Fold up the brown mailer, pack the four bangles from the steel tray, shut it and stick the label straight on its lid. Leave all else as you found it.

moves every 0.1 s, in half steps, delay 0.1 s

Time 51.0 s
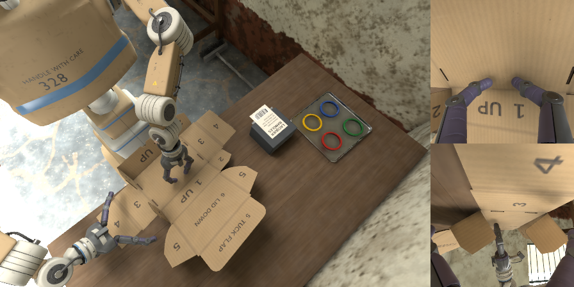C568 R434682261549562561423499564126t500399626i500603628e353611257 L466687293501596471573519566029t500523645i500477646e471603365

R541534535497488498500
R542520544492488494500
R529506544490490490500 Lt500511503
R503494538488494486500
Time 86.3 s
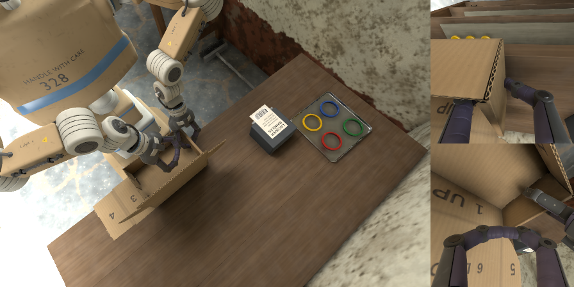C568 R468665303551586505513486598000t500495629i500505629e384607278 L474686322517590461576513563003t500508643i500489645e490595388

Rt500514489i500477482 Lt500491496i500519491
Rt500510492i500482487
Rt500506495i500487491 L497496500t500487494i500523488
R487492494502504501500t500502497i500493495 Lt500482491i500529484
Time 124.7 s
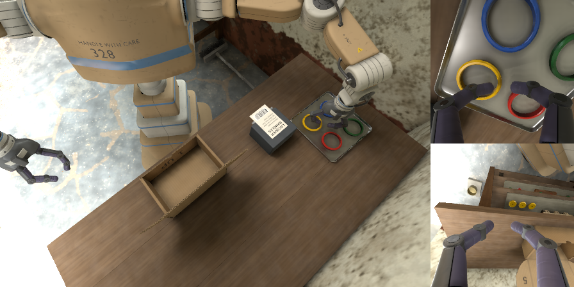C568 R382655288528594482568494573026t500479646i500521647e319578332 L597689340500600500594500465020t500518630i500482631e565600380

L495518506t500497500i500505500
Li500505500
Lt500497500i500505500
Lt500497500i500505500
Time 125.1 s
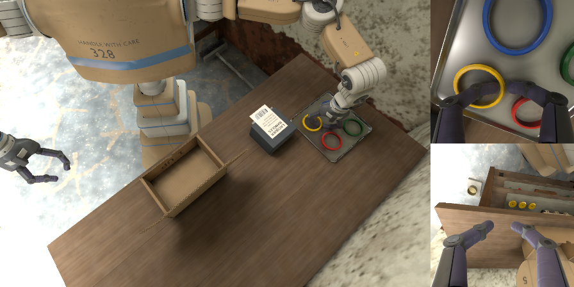C568 R382655288528594482568494573026t500479646i500521647e319578332 L596692341500600500594500465009t500514630i500488630e566603381

Lt500497500i500505500
L499498502t500496500i500505500
Lt500501500i500500501
Lt500500499i500502498
Lt500498498i500505497
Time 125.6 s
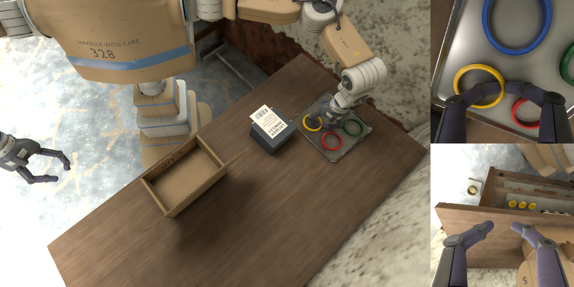C568 R382655288528594482568494573026t500479646i500521647e319578332 L596692341500600500594500465003t500511630i500492630e566603381

Lt500496498i500507496
Li500506497
L498494503t500495498i500506497
L498478503
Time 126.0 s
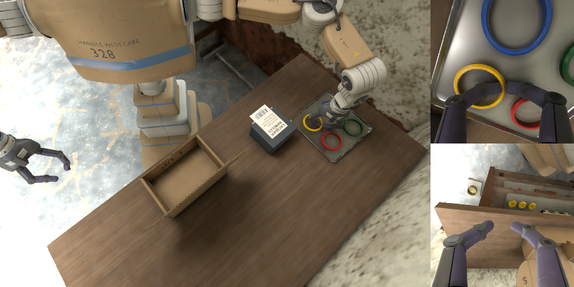C568 R382655288528594482568494573026t500479646i500521647e319578332 L596693341500600500594500465002t500511629i500493629e566603381

L496458502
L494434501i500507497
L486418499
L453416491503498500500
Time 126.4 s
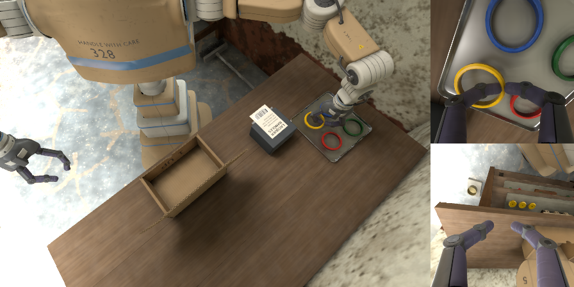C568 R382655288528594482568494573026t500479646i500521647e319578332 L596683341500600500594500466001t500511629i500493630e566599383

L416426487507496501500
L387448484509494502500
L368464482509492502500
L360474480506492502500
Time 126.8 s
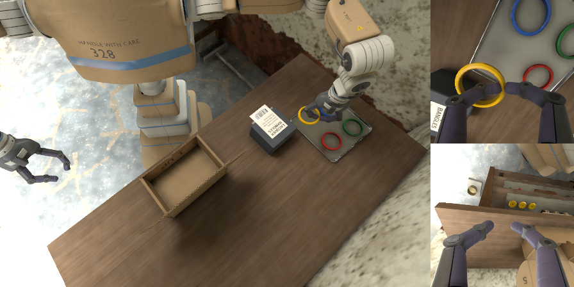C568 R382655288528594482568494573026t500479646i500521647e319578332 L579671337500600503595501468001t500511629i500493630e565590385

L363476480503492502500e482466471
L361476479499494502500e482468471
L360476480494494501500e479470465
L358476479493492502500e474468456
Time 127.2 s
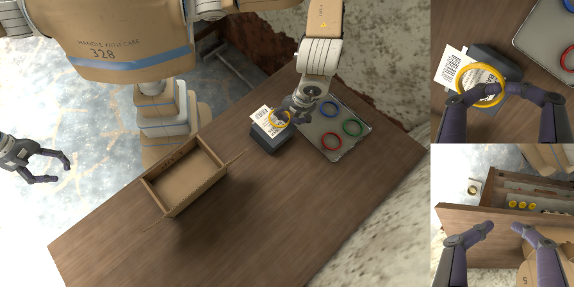C568 R382655288528594482568494573026t500479646i500521647e319578332 L555667333501600504596500473001t500511629i500493630e562585381

L359476477495492503500e464462446
L359478477496494505500e451460433
L358480473499494504500e437460422
L366488457499492504500e423468410
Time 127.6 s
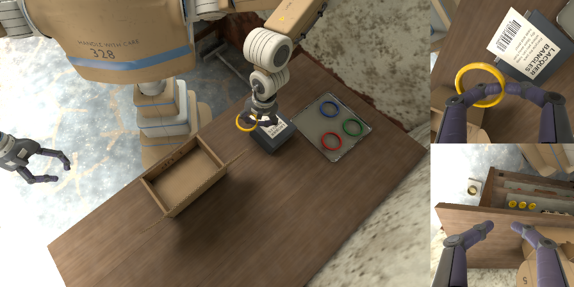C568 R382655288528594482568494573026t500479646i500521647e319578332 L524662328502600500597498478001t500511629i500493630e551575367

L373498437500492503500
L380506422500492503500
L385510416500492503500
L388510413499492504500
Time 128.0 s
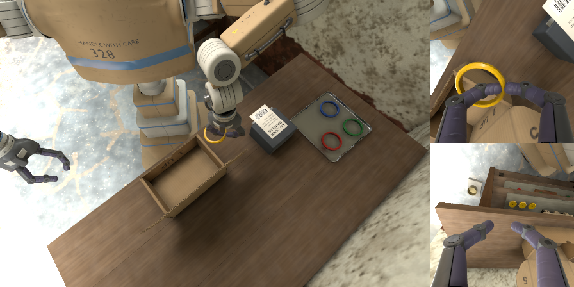C568 R382655288528594482568494573026t500479646i500521647e319578332 L502661317502600500598498483001t500511629i500493630e537572352

L388512413499492504500
L394520415499492502500e375526439
L403532423499492502500e378536448
L431556445
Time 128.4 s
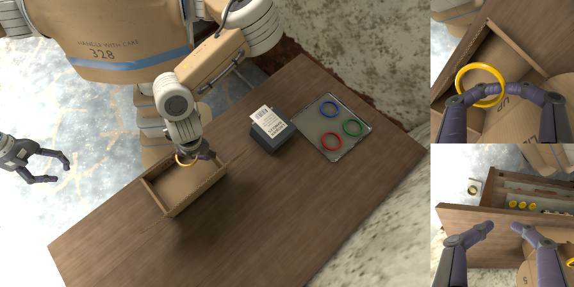C568 R382655288528594482568494573026t500479646i500521647e319578332 L480664299501600501599499489001t500511629i500493630e514575338

L462580470
L490590490
L500588497
L502572501
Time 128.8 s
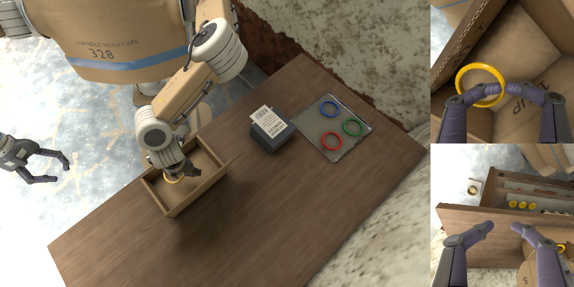C568 R382655288528594482568494573026t500479646i500521647e319578332 L471680291501600501600499491001t500511629i500493630e501589331

L500558503
L502538501
L500524503
L502510504
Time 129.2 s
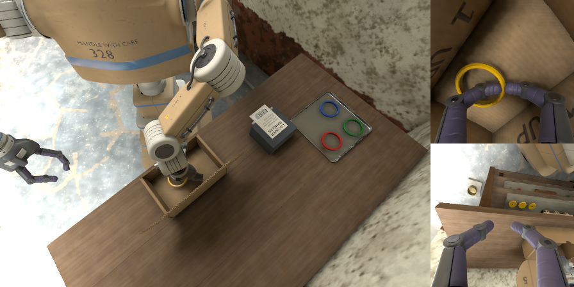C568 R381655288528594482568494573026t500479646i500521647e319578332 L471690290500600500600500491001t500511629i500493630e501595330

L502502504
hold
Lt500496498i500507495
hold
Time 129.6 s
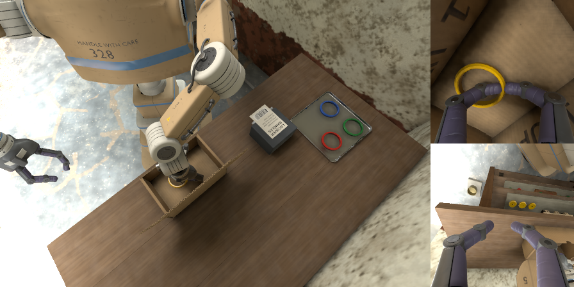C568 R382655288528594482568494573026t500479646i500521647e319578332 L471692290500600500600500491001t500511629i500493630e501596329

hold
L503498502
L505498504
hold
L503496502
hold
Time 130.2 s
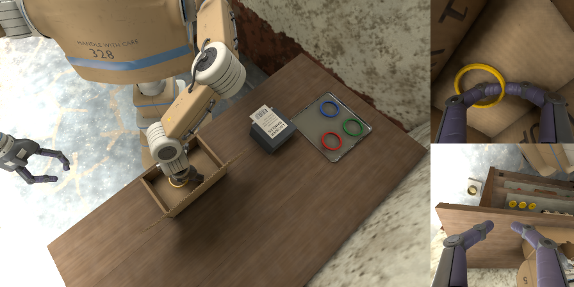C568 R382655288528594482568494573026t500479646i500521647e319578332 L472692291500600500600500491001t500511629i500493630e501596329

hold
Lt500498499i500504498
Lt500500501i500501500
Lt500502500i500498500
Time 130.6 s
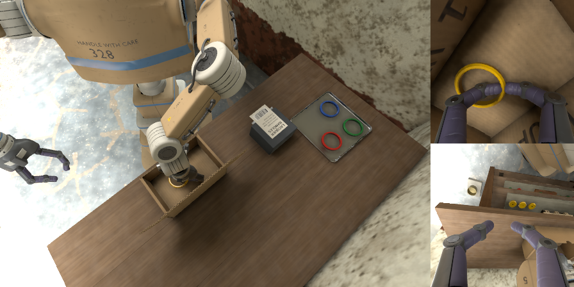C568 R382655288528594482568494573026t500479646i500521647e319578332 L472692290500600500600500491001t500511629i500493630e501596329

Lt500504500i500496500
Lt500510499i500488499
Lt500510500i500488500
Lt500505500
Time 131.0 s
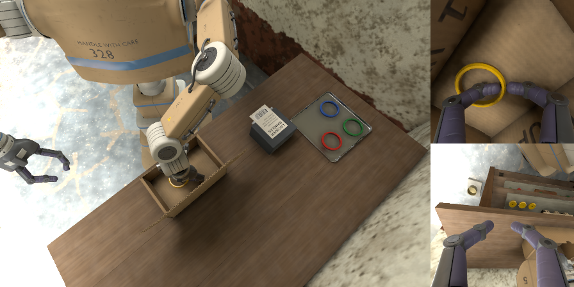C568 R382655288528594482568494573026t500479646i500521647e319578332 L472692290500600500600500491017t500519629i500485630e501596330

Li500496501
hold
hold
L502490504
L502480504
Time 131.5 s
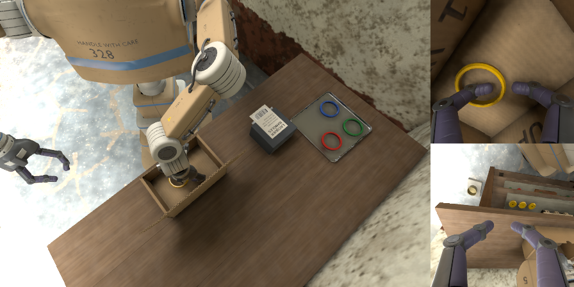C568 R382655288528594482568494573026t500479646i500521647e319578332 L472692290500600500600500490026t500521629i500479631e501595330

L500452503t500500501
L499414504e500444513
L513390518500494500500e518426522
L540386540498484499500e551422533
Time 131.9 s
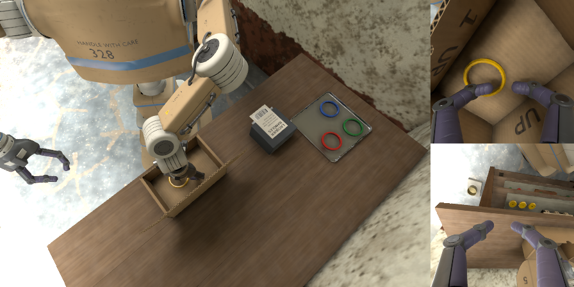C568 R382655288528594482568494573026t500479646i500521647e319578332 L471680291500600499600500491026t500521630i500479631e504585332

L571412562498474499500e587440541
L600454580498466499500e612468549
L620482590498460499500e623486560
L626490595497458498500
